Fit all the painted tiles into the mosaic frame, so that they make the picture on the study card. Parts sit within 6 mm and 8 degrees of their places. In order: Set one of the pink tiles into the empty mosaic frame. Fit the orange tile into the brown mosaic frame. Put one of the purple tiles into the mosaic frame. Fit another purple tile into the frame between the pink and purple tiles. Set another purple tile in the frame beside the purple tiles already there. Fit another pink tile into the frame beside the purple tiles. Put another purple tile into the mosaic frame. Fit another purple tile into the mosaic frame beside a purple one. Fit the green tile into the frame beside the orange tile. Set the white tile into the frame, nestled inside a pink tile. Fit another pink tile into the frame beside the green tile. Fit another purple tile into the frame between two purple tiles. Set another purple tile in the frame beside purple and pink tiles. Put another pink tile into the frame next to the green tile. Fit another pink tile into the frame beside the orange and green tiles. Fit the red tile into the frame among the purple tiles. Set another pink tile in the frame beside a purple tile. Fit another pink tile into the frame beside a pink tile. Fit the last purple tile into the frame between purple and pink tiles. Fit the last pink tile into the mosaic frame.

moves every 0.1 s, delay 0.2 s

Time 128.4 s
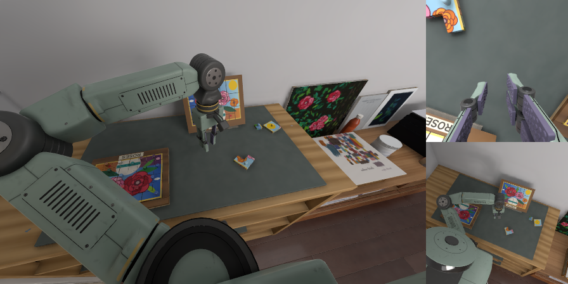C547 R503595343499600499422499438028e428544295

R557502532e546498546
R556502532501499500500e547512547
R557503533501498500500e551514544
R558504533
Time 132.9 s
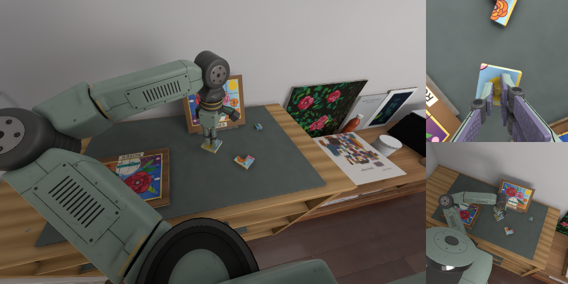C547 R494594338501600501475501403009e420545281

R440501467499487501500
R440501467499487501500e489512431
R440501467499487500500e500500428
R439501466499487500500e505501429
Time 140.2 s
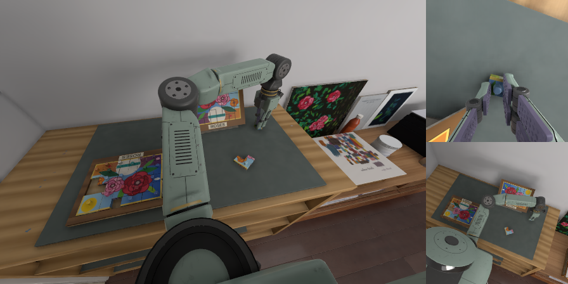C547 R555607382500600500549500413010e480550332

hold
hold
R500488500
R498477498
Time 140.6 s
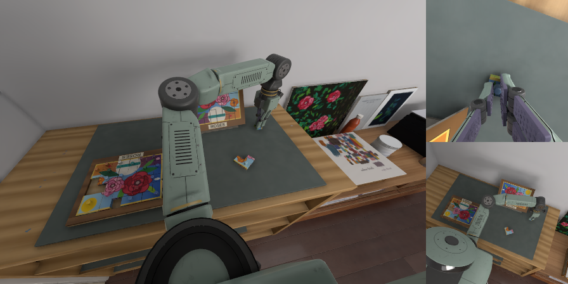C547 R555607382500600500549500413009e480550332

R489475492500504500500
R478479484500508500500
R462485474500513500500
R450491465499518500500
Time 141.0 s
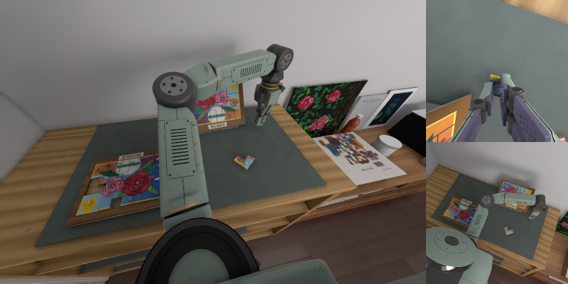C547 R551597378500600500544500410009e475545329

R443496460499520500500
R443498460499521500500
R443498460499521501500
R444498460498520501500
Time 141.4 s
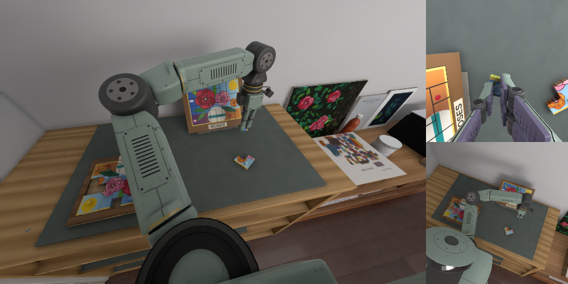C547 R528594362501600501517501401009e450544317

R444499460498520501500
R444500460499520500500
R444500460499521500500
R444500460499521501500e463511441
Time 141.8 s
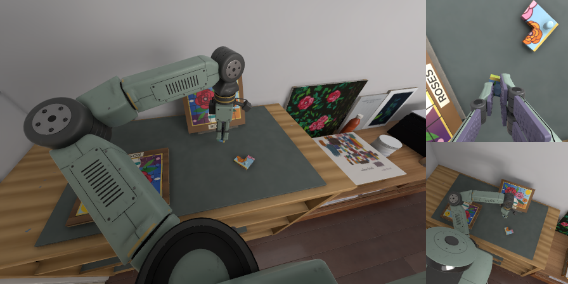C547 R504594345500600501487501401009e428549298

R443501461499520501500e469503432
R443501460499520501500e474500424
R443501460498521500500e482499420
R444501460499521500500e491498417
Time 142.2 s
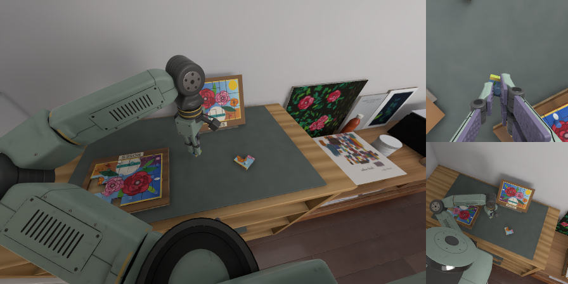C547 R480594328500600501458501409009e414552269

R443502460499520500500e499499417
R444502460499520501500e507499421
R445502461499520501500e513501426
R449502464499519501500e517501436
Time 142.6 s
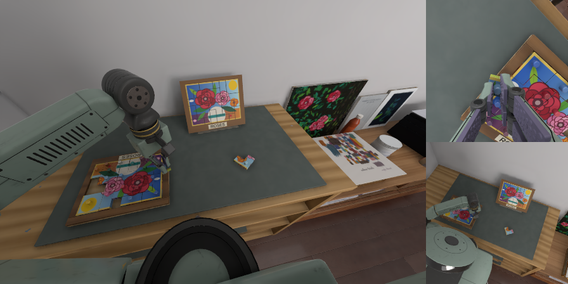C547 R456594310501600500432501426009e413553233

R452503467499517500500e521497445
R456503469500516500500e522498453
R465503475500513501500e519497465
R476504483500509501500e512500479
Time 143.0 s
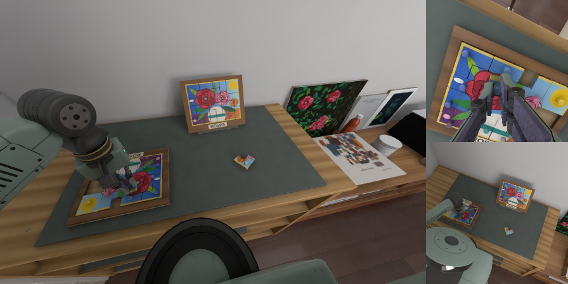C547 R435595296501600500416501446009e421553208

R486506492
R494508497500502500500
hold
hold
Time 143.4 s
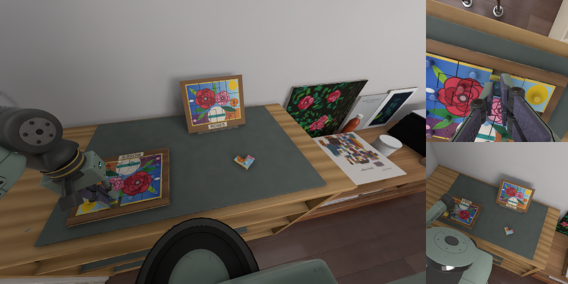C547 R428598291500600500411500454009e424554202

R500500500
hold
R500501500
R500506500500499500500
R500511499
R500512499500499500500
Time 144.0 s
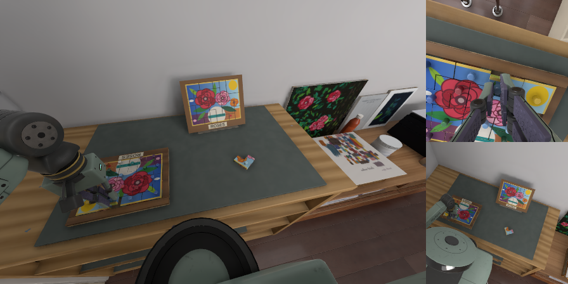C547 R428599291500600500411500454009e424555202

R500512500
R500509500
R500506500500500500510
R499502500500500500509
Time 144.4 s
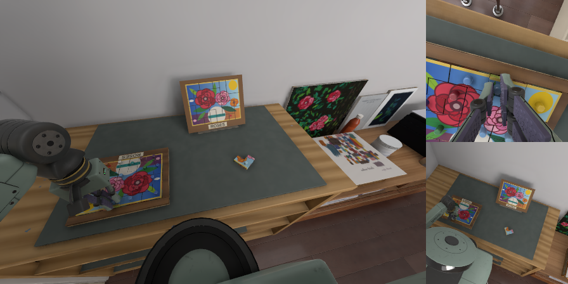C547 R428604290500600500412500453009e423557201

hold
R500500500
hold
hold
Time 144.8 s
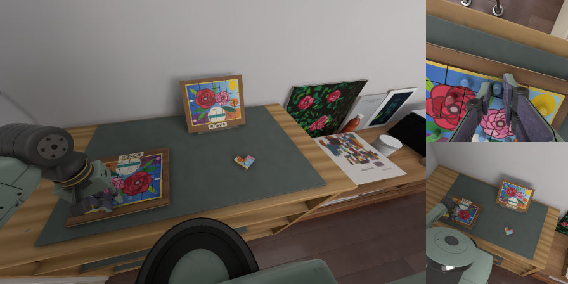C547 R428605290500600500412500453018e423558201

hold
R500489500
R502478501500499500510
R511477504500497500500
R523483508500494500500e501479511
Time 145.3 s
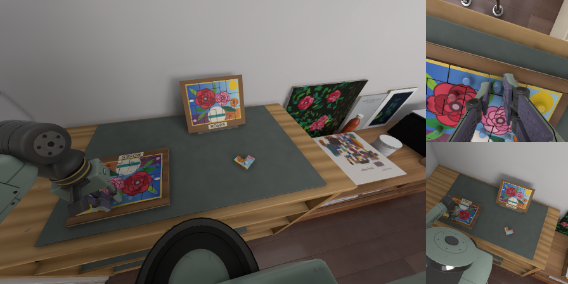C547 R428600291500600500412500453019e424556202

R539490513499489500500e500472516
R552494518500485500500e499469524
R558497520500484500500e492479534
R558499520500484499500e484492545
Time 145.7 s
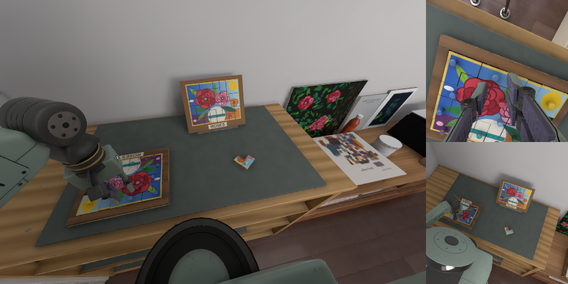C547 R444595296499600500420499440028e424545209

R558500520500483499500e481497554
R558501521501483499500e481503564
R557502520501484499500e487502569
R558502521500484499500e493502579
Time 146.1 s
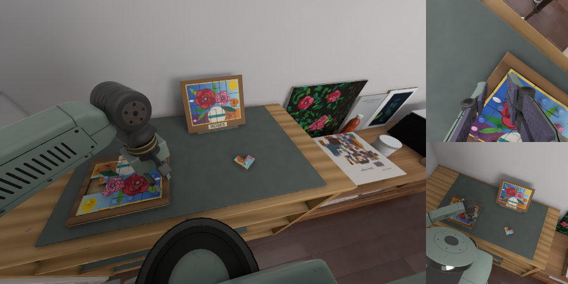C547 R468595305499600500437499422028e417542232

R558502521500484499500e500506585
R558502520501484499500e509505583
R558503520501483499500e519501580
R558504520501483499500e527506580
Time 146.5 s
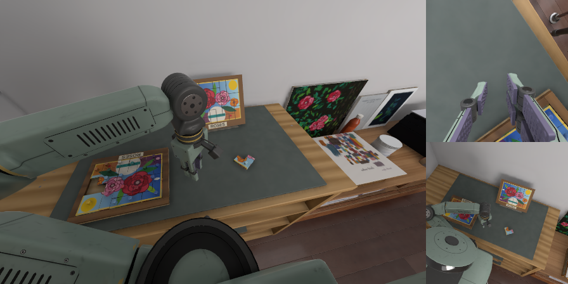C547 R494595313499600500458499409028e417542267

R557505520500484499500e533508575
R554505520500485499500e537509566
R547504517501487499500e536504550
R543504515501488499500e534508543
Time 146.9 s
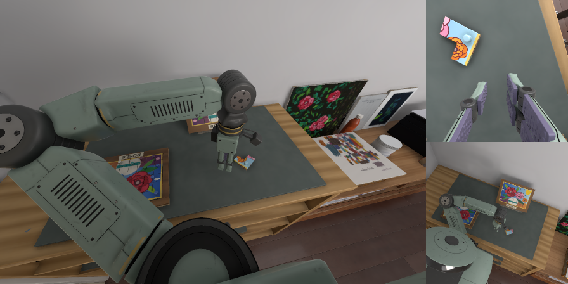C547 R517597322499600499480499402028e431544298

R530504511501491499500e524509529
R519503508500495499500
R508501504
R503500501501499500500
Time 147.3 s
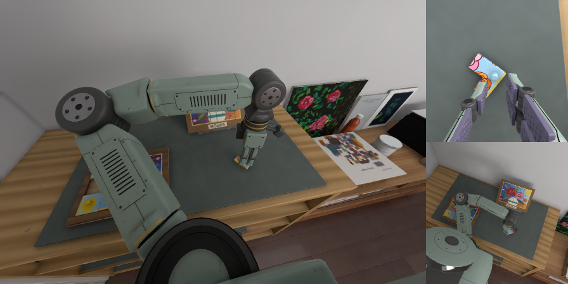C547 R531599326500600499493499400028e442546312

hold
hold
R499507501
R499514501
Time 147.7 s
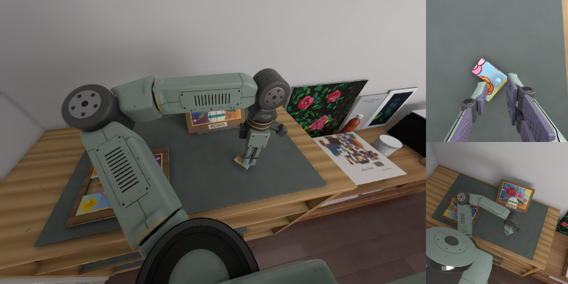C547 R532599327500600500494500400028e443545313

R500516500
R500514500500500500472
R500509500
R500505500
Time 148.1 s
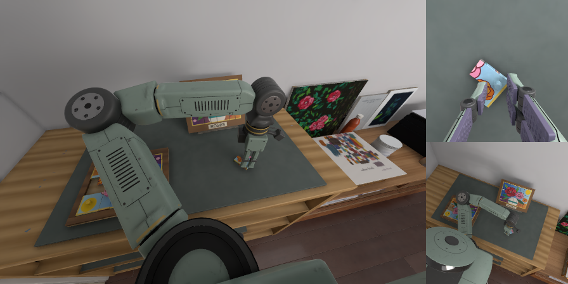C547 R532605327499600500494500400027e443548313

hold
hold
hold
R500488500
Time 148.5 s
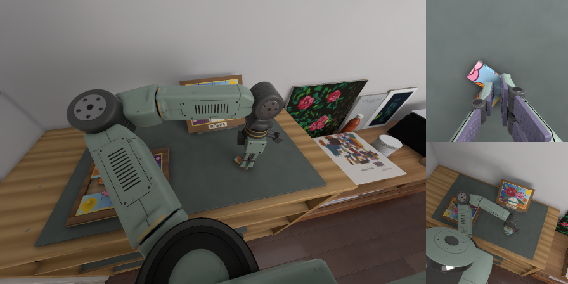C547 R532606327500600500494500400009e443548314

R498477500
R488476498500502500500
R475479495500504500500
R458485491500506500500
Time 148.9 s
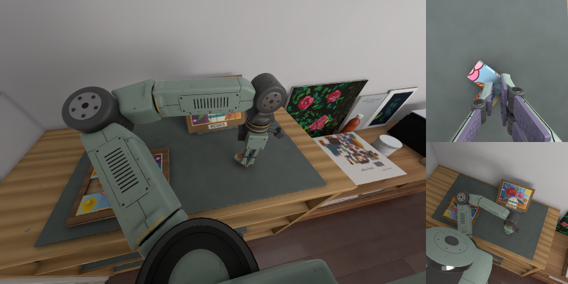C547 R530599327500600500493500400009e441546311

R445491489499508500500
R437495488499509500500e454516445
R437498487499509501500e459508436
R438499486500509501500e468502430
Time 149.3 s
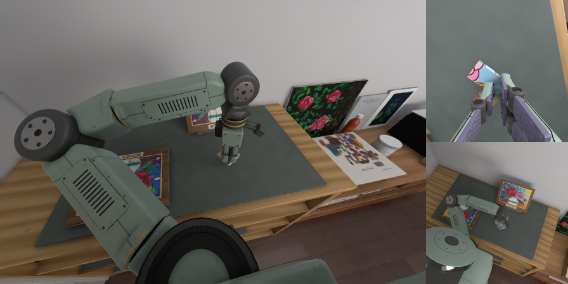C547 R508594322501600500482501402009e424552293

R438499487500509501500e474498424
R438499488499508501500e483495424
R437499488499509501500e491494425
R436500487500509501500e499495429
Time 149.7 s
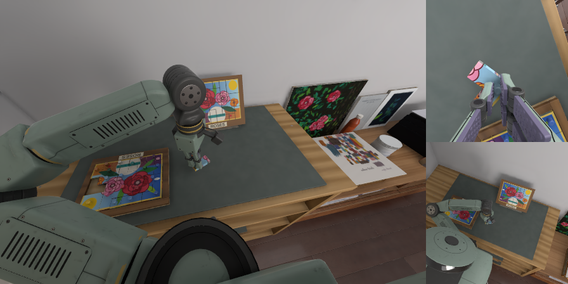C547 R481594317501600500470500405009e412552261

R437500487500509501500e503499436
R436501487500509501500e508498442
R438501488500509501500e509499452
R437501488500509501500e511496459
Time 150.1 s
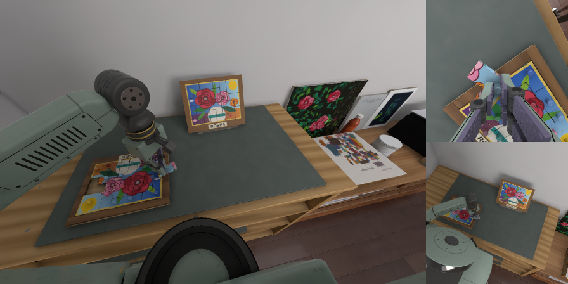C547 R454593311501600500457500410009e413552232

R437502488500509501500e510499468
R441503489500508501500e510496475
R443503489500508501500e507500482
R446502490500507501500e503505488
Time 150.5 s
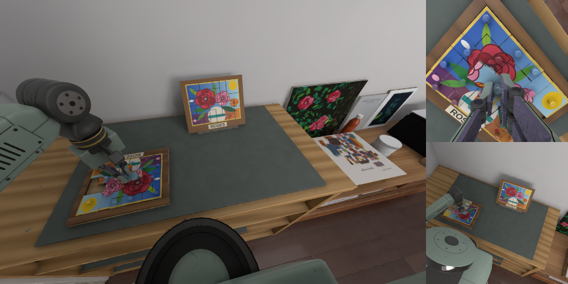C547 R427595305501600500445501416009e417552217

R450503491500507501500e503501492
R461504493500506501500e505492495
R474505496e503494497
R486506498500502501500
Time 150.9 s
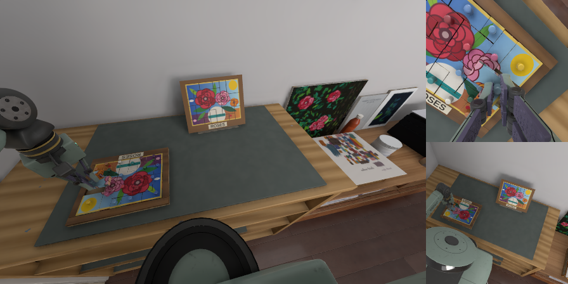C547 R407596301501600500437501422009e419551213

R494508500
hold
hold
hold
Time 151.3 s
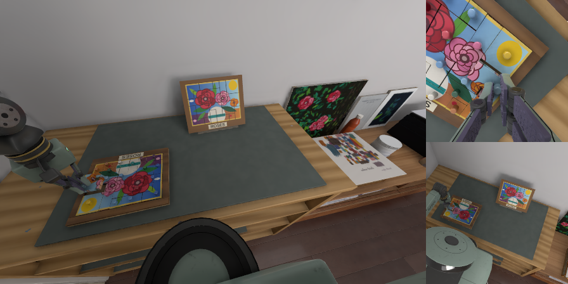C547 R403599300500600500436500424009e419552213

R500500500
R500501500
R500506500500499500500
R500511500
R500512500500499500500
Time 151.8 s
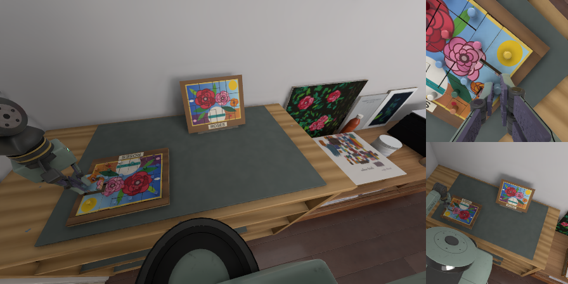C547 R403600300500600500436500423009e419553213

R500511500
R500508500
R500506500500500500510
R500503500500500500509
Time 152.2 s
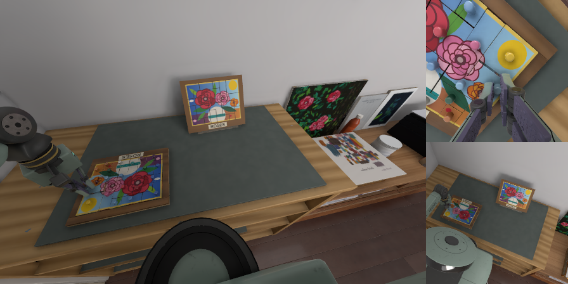C547 R403604300500600500437500423009e418555212

hold
hold
hold
hold
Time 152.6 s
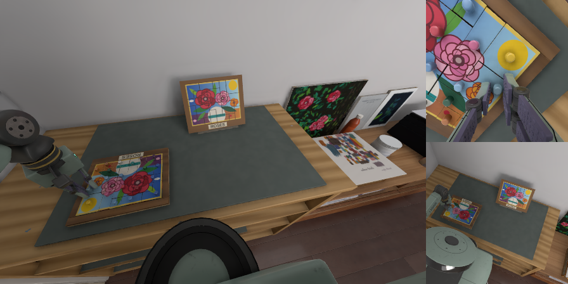C547 R403605300500600500437500423018e418555212

hold
R500489500
R500476500500500500540
R500467500500500500540
R500463500500500500540
R500465500500500500538
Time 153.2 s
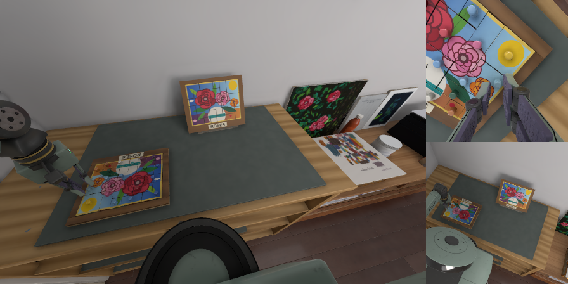C547 R403597300500600500437500423022e419552213

R500470500
R500480500
R500489500
hold
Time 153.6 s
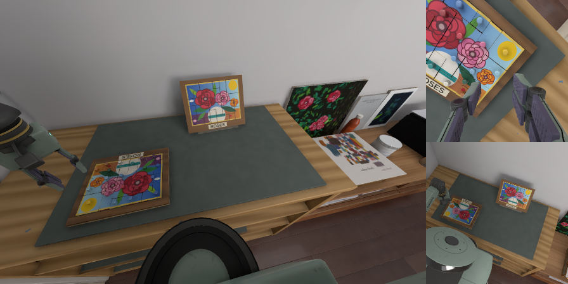C547 R403584300500600500437500422055e420546215

hold
hold
hold
hold
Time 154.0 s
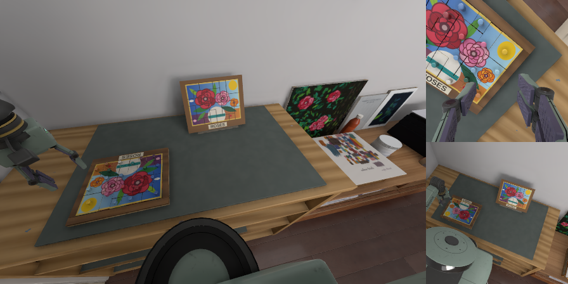C547 R403583300500600500437500423060e420545215

hold
hold
hold
hold
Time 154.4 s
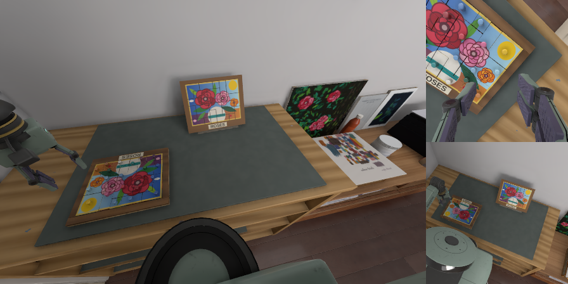C547 R403583300500600500437500423060e420545215

hold
hold
hold
hold
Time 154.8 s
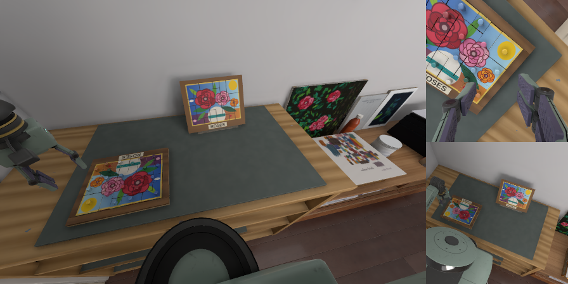C547 R403583300500600500437500423060e420545215

done
